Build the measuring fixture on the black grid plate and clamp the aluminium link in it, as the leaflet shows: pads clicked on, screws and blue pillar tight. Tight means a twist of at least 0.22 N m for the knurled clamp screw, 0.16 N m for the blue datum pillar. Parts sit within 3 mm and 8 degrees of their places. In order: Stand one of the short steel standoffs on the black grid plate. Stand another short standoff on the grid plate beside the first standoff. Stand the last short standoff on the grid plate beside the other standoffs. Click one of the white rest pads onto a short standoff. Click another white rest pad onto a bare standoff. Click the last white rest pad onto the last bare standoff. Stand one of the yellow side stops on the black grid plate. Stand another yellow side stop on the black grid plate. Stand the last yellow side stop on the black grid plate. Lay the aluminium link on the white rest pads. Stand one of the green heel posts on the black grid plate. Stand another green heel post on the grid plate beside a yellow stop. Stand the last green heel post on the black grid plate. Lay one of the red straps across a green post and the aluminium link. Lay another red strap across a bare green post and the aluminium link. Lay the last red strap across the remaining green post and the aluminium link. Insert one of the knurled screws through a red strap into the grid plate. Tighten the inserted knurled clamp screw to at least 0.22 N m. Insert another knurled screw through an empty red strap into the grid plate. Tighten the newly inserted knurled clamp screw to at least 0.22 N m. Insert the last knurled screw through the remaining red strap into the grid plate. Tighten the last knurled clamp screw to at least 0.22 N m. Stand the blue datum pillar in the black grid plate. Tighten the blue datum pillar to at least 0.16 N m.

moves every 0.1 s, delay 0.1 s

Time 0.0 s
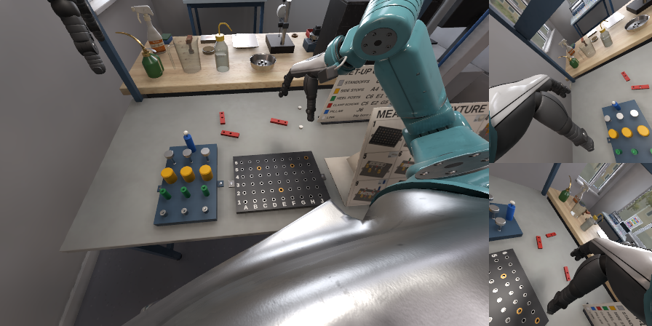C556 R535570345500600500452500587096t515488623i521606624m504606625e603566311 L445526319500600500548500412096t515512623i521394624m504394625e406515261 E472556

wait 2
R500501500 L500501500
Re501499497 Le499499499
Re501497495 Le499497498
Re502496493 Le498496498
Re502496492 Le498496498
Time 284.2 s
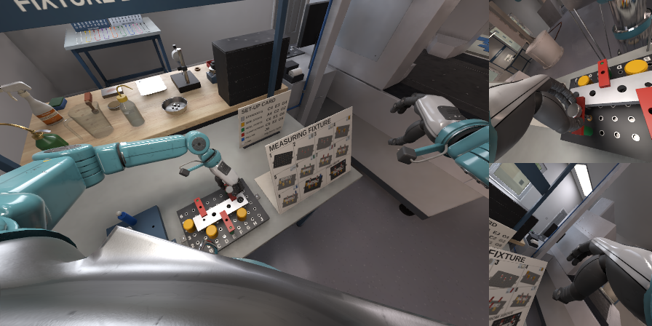C553 R595569331514583555520444580065t515506625i524587625m507587626e630562231 L486641323499600500402499522033t515477624i524430625m506429626e402575298 E514553

L502500498501450499500e487534457
L501499499501447500500e499542453
L500500500501444500500
L500500502502443500500
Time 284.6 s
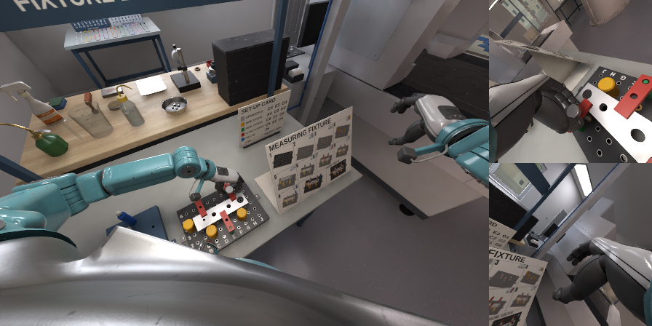C553 R595569331514583555520444580065t515506625i524587625m507587626e631562231 L487641322500600498414499449033t515477624i524429625m506429626e400590280 E514553

L500499502502443501500
L500499501501443501500
L500499500501443501500
L500500500501443501500
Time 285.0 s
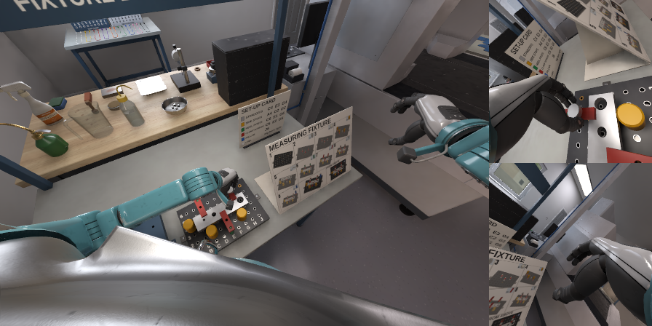C553 R595569331514583554520444580065t515506625i524587625m507587626e630562231 L486641323501600499479499402033t515477624i524429625m506429626e418605267 E514553

L500500499501450501500
L500499499501471501500
L500500499500490502500
hold
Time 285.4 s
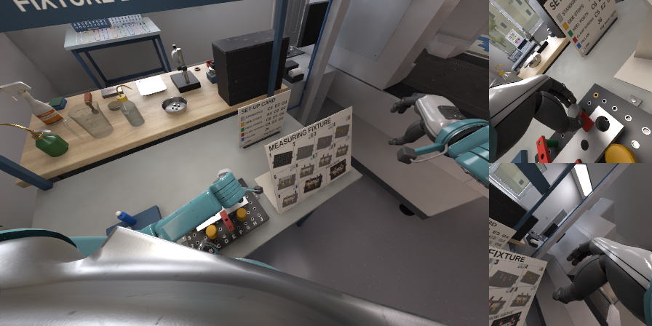C553 R595569331514583554520444580065t515506625i524587625m507587626e630562231 L486640323501600500535500406033t515477624i524429625m506429626e433610263 E514553

hold
Lt500496500i500503500m500505500
L500500500500501500500t500495500i500504500m500506500
L500500500500502500500t500495500i500504500m500506499
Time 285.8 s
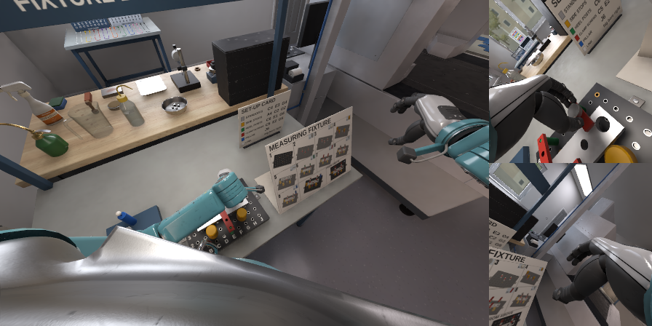C553 R595569331514583554520444580065t515506625i524587625m507587626e630562231 L486641323500600500535500406029t516475624i524431625m506432626e434610263 E514553

Lt499500500i500504500m500506499
L500500500500502500500i500504501m500501500
L500500500500507500500t500496499i500501500m500502499
L500500500500525500500t501488497i499502499m500504498e469492507
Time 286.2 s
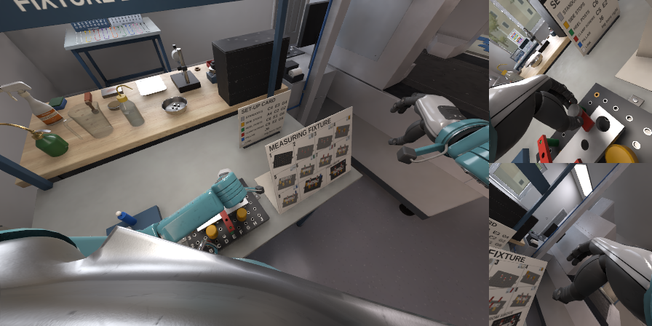C553 R595569331514583554520444580065t515506625i524587625m507587626e630562231 L486641323500600500533500406026t515475625i524434626m506435626e433610263 E514553

L500500500500544500500t501484496i499504498m500506497
L500500500500554499500t501485496i499505498m500507497
L500499500500556499500t500484496i499506498
L500499500500556499500t500485496e451461533
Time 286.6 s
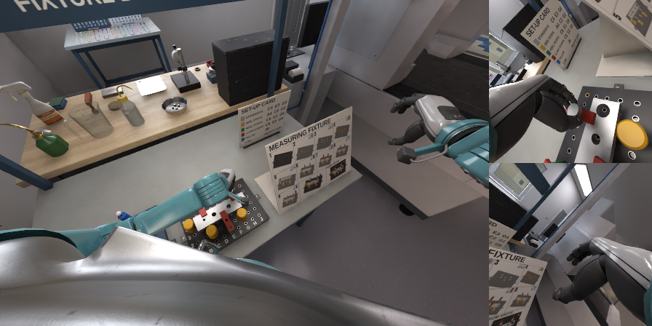C553 R595569331514583555520444580065t515506625i524587625m507587626e631562231 L486641323499600500470500405022t517472624i523434625m506435625e411601270 E514553

L500499500499556499500
L500499500499555499500m500508497
L500499500499554499500
L501499500500552499500e499465540
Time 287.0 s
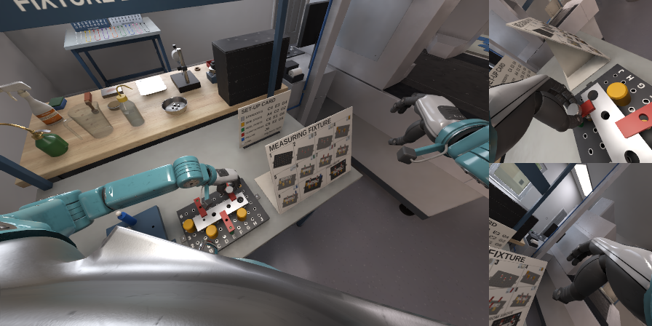C553 R595569331514583554520444580065t515506625i524587625m507587626e630562231 L486641323499600500410499456022t516472624i523434625m506435625e399584286 E514553

L500499500500551499500e509470539
L500499500499552500500
L500499500499554500500
L500499500499555499500
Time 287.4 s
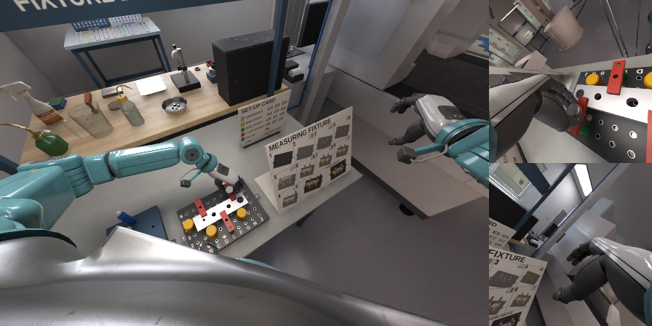C553 R595569331514583554520444580065t515506625i524587625m507587626e630562231 L486641323499600500405499530022t516472624i523434625m506435625e406577300 E514553

L500499500500556499500
L500499500500556500500
L500499499500556500500
L500498499500556500500t499486496e546490518
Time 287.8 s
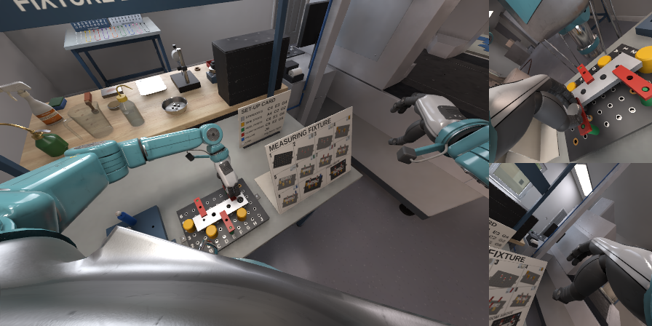C553 R595569331514583554520444580065t515506625i524587625m507587626e630562231 L486641323501600500456500590022t516472624i523434625m506435625e425576309 E514553

L500499499500556501500
L500499500501556501500
L500498500501555500500e532487510
L500498500500539500500e520485509
